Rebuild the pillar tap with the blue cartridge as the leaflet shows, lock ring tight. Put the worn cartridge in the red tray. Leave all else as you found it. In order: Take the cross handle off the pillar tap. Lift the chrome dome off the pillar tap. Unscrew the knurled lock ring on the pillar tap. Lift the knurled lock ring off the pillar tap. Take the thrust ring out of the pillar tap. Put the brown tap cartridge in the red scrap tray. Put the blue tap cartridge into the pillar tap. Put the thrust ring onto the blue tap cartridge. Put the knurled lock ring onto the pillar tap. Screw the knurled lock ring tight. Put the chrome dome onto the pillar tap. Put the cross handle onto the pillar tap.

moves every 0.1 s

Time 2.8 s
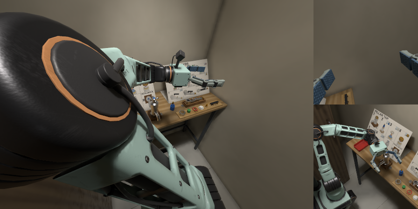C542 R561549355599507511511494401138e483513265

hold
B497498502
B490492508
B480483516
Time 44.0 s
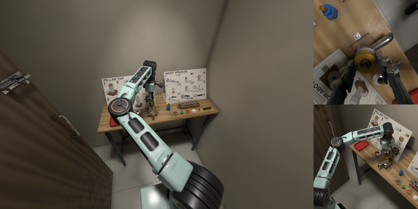C542 R490631409500600500496500400047e465575326

R500498501500447500500
R500498501500447500500e502498502
R500498501500446500500
R500498501500447500500
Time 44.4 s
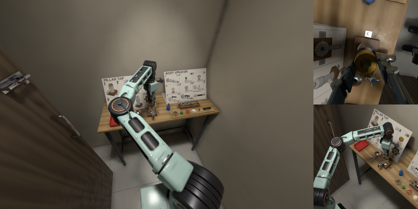C542 R490631409500600500570500428047e466574326

R500499501500448501500
R500499502501447501500e501497500
R500499502501446501500
R500499502501447501500
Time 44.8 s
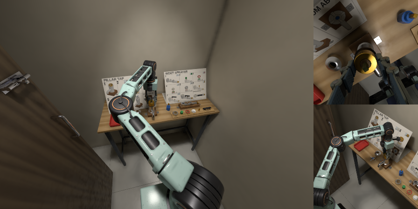C541 R490631409500600499600500499047e466573326

R499499502501447501500e500497499
R499499502501448501500
R499499502500447501500
R499499501500447501500
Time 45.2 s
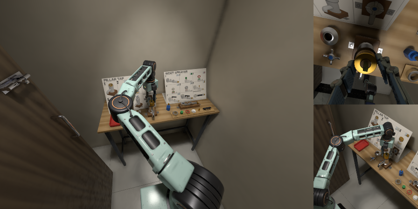C541 R490631409501600499570500571047e466571325

R499499501500446502500e501496499
R499499501500447502500
R498499501500447501500
R498499501500447500500
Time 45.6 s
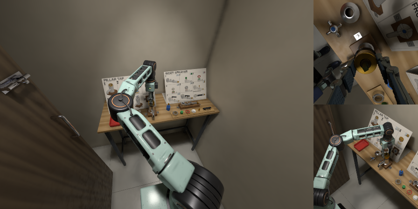C542 R491631409501600500497500600047e466569325

R498499501500447500500e502494501
R498499501500447501500
R498499500500451501500
R499496500500470500500
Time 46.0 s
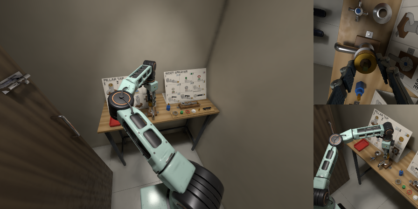C542 R490631410501600500427500569047e467566324

R499493500500489500500e501498500
R499494500
hold
hold
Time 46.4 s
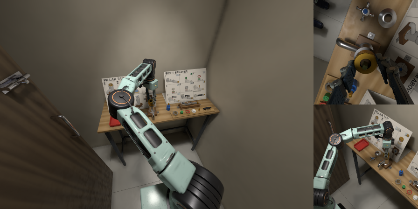C542 R490629410501600500421500561047e467565324

hold
R501488500
R501475500500501500500
R503467502500504500500
